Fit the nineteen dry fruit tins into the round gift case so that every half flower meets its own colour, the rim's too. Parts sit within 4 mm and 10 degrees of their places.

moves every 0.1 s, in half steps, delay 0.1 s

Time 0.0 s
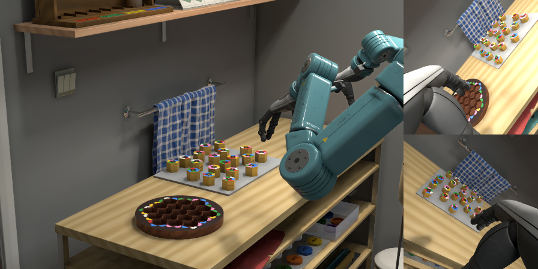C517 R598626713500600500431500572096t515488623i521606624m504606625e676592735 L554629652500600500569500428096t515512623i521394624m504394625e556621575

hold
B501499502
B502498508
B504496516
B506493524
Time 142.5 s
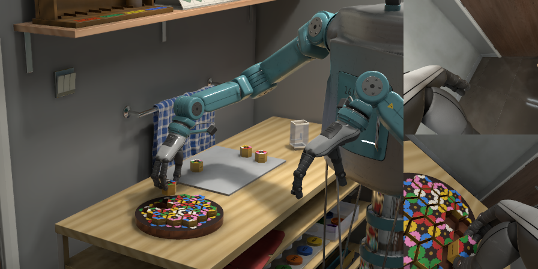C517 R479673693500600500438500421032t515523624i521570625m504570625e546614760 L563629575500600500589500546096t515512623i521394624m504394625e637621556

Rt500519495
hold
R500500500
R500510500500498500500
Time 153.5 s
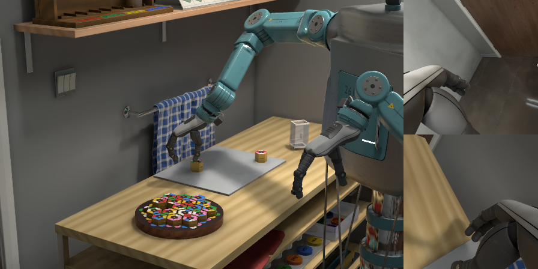C517 R491670747499600502400499496045t515517625i521577625m504577626e553568784 L563629575500600500589500546096t515512623i521394624m504394625e637621556

R519506554497468498500
R512506535498478499500
R508506533500482500500
R509506536500482500500
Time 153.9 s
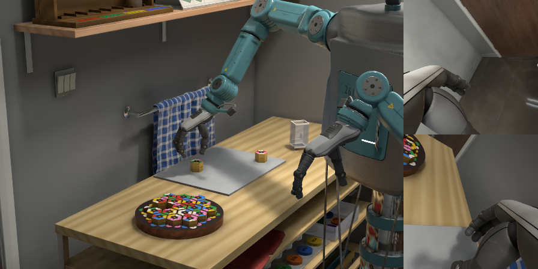C517 R495671758499600501404499473045t515517625i521577625m504577626e556565785 L563629575500600500589500546096t515512623i521394624m504394625e637621556

R510508534498482499500
R508512528499484497500
R508518521501486498500
R506520520500488500500
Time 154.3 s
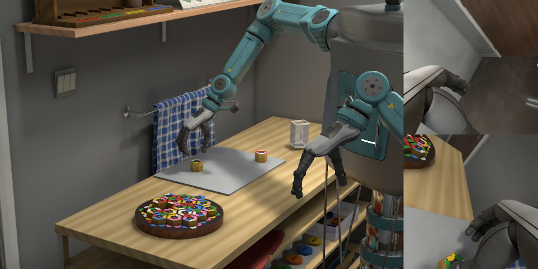C517 R497673765500600500408500460045t515517625i521577625m504577626e562570788 L563629575500600500589500546096t515512623i521394624m504394625e637621556

R505516515500490500500e516524505
R503508507e502508501
Re497500498
hold
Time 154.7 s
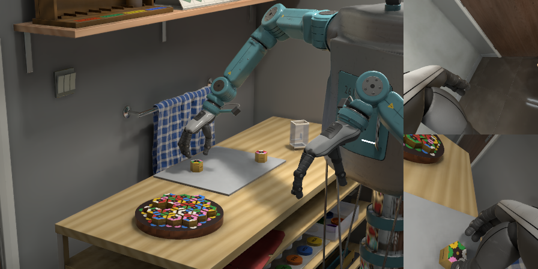C517 R498676768500600500411500455045t515517625i521577625m504577626e564573789 L563629575500600500589500546096t515512623i521394624m504394625e637621556

hold
R498514499
R498524499499502502500
R498518499
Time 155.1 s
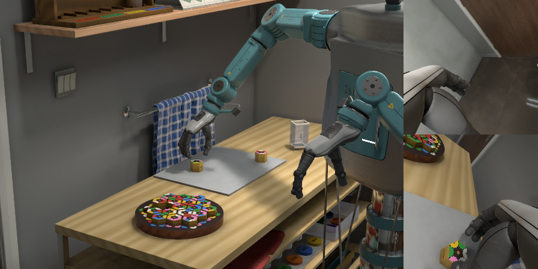C517 R498677768500600500411501455045t515517625i521577625m504577626e564574789 L563629575500600500589500546096t515512623i521394624m504394625e637621557

R500506500500502500500e494500499
Re488492497
R500500500
hold
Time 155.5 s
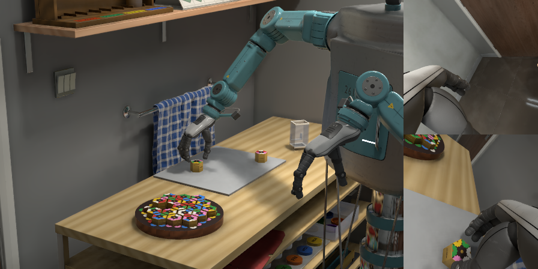C517 R498679768500600500410500457045t515517625i521577625m504577626e563575788 L563629575500600500589500546096t515512623i521394624m504394625e637621556

Re491494499
R500500500
hold
Re491496499
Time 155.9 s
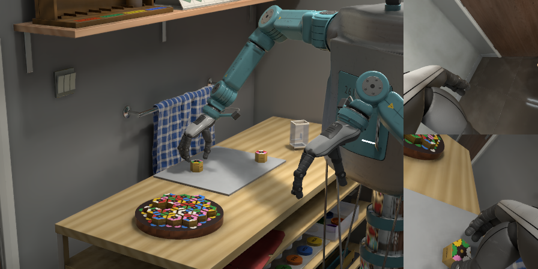C517 R498679768500600500410500456045t515517625i521577625m504577626e561575788 L563629575500600500589500546096t515512623i521394624m504394625e637621556

hold
hold
Re492494498
hold
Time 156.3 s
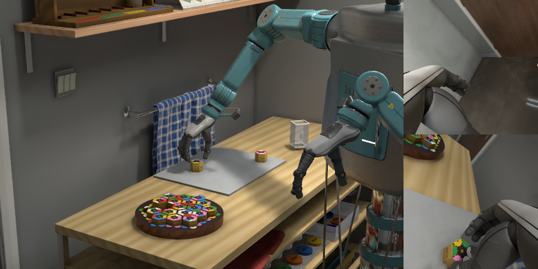C517 R498679768500600500410500456045t515517625i521577625m504577626e560573787 L563629575500600500589500546096t515512623i521394624m504394625e637621557

hold
Re490494497 Le498500499
hold
hold
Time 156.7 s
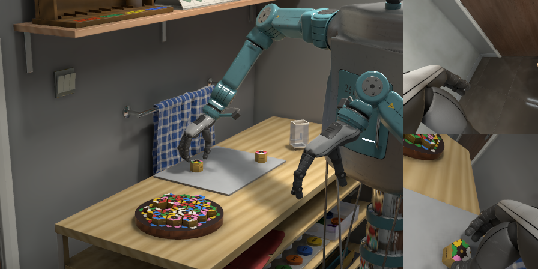C517 R498679768500600500410500457045t515517625i521577625m504577626e558572787 L563629575500600500589500546096t515512623i521394624m504394625e638621557

Re490494497 Le498500499
hold
hold
Re490494497 Le498500499
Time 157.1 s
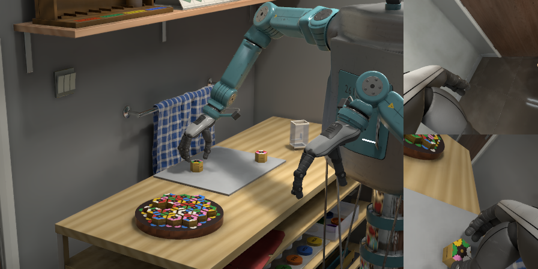C517 R498679768500600500410500456045t515517625i521577625m504577626e557572786 L563629575500600500589500546096t515512623i521394624m504394625e638621556

hold
R502504501t500502500i500498500m500498500
R498512499t500505500
R500524500t500502500i500499500
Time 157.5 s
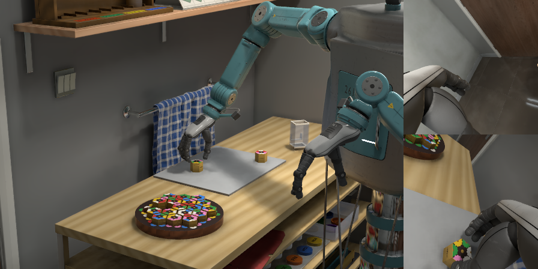C517 R498680768500600500410500457044t515517625i521576625m504576626e555572785 L563629575500600500589500546096t515512623i521394624m504394625e637621556

R502524501t500505500i500495500m500495500
R499514502t500505500m500495500
R500506500i500495500m500494500
R500502500t500500499i500498500m500497500
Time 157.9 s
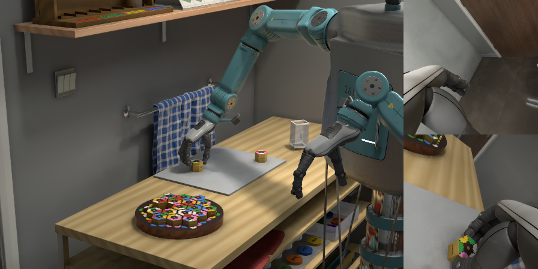C517 R498684768500600500410500457035t515522625i521572625m504572626e554574784 L563629575500600500589500546096t515512623i521394624m504394625e637621556

Rt500507498i500496499m500498499
Rt501515496i500492498m500496498
R500492500t501521495i500488497m500494498
R500478500m500494498
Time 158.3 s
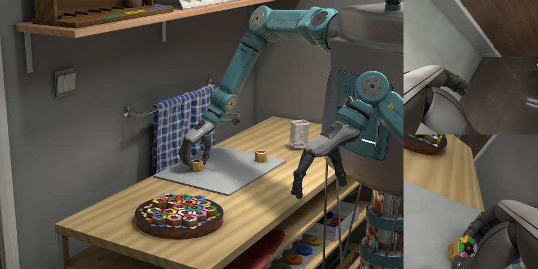C517 R498683768500600500410500457033t515523624i521570625m504571625e554574784 L563629575500600500589500546096t515512623i521394624m504394625e637621556

R500458500
R501442498m500493498e518454509 Le498500499
R498436487500504500500e523450509
R497442475500508500500
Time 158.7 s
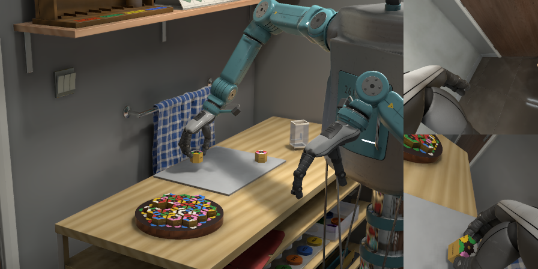C517 R498674768500600500410500457032t515524624i522570625m504571625e557568786 L563629576500600500589500546096t515512623i521394624m504394625e637621556

R495460469500510500500
R499484471500508500500
R499498474498508499500
R497498475498508499500
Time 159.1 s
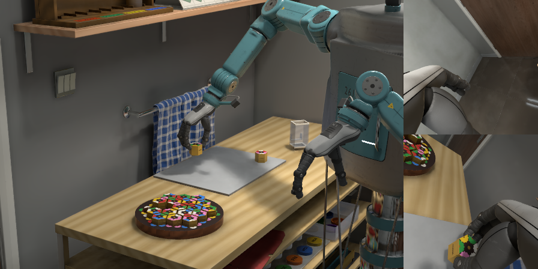C517 R497667761500600500407500464032t515524624i522570625m504571625e565567789 L563629576500600500589500546096t515512623i521394624m504394625e637621556

R497496475500506500500
R497496475500506500500
R498496476500508500500
R496496472500510500500
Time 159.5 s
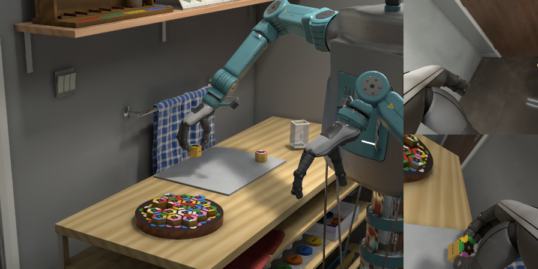C517 R497667756500600500405500468032t515524624i522570625m504571625e566569790 L563629575500600500589500546096t515512623i521394624m504394625e637621556

R494498440500518500500
R489500402500530500500e446520477
R484498380499538502500
R486498377499540502500t503519495i499488497
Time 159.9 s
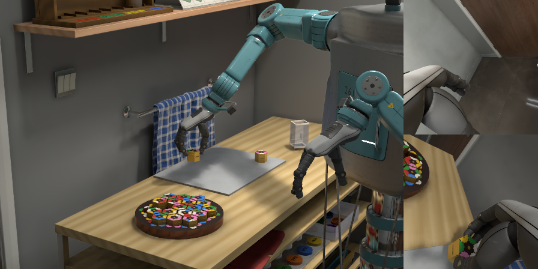C517 R494666738500600500401500488032t515524624i522570625m504571625e556573785 L563629575500600500589500546096t515512623i521394624m504394625e637621556

R487504387500536500500
R490510400500532500500
R492518425500524500500
R494522452500516500500
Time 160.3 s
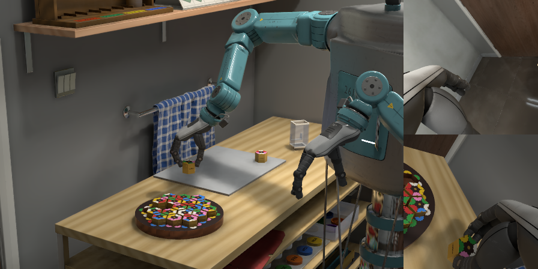C517 R492668717500600500401500510032t516523624i521570625m504570625e536577770 L563629575500600500589500546096t515512623i521394624m504394625e637621556

R497516477500508500500
hold
hold
hold
B503501500
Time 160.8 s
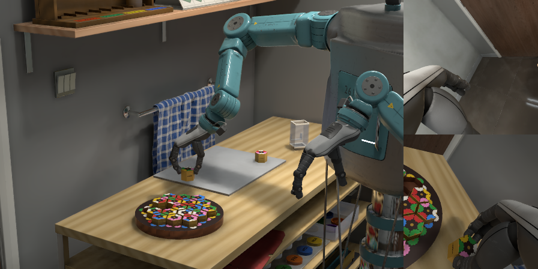C517 R492670714500600500401500514032t516523624i521570625m504570625e533578767 L563629575500600500589500546096t515512623i521394624m504394625e637621556

B511506500
B524513500
Rt501519495 B536519500
B545524500
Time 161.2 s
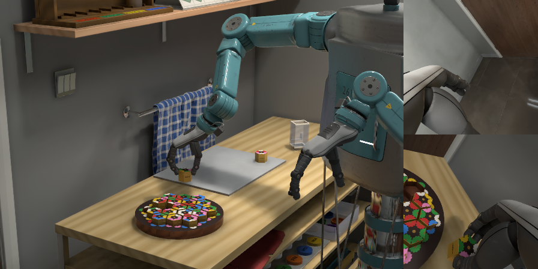C517 R487670708500600500401500514032t516523624i521570625m504570625e527578758 L559628569500600500589500546096t515512623i521394624m504394625e631621547

B549526500
B550526499
B547525499
B540521500
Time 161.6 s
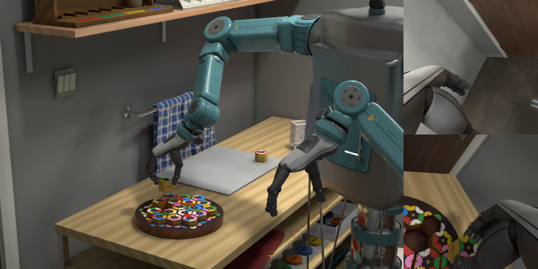C517 R473670687500600500401500514032t516523624i521570625m504570625e513578738 L544629549500600500589500546096t515512623i521394624m504394625e617621527

B529516500
B516509500
R502498504
hold
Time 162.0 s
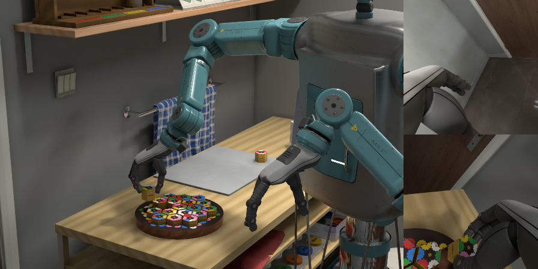C517 R466670676500600500401500514032t516523624i521570625m504570625e507578729 L536629538500600500589500546096t515512623i521394624m504394625e611621519

hold
hold
hold
Rt500519496
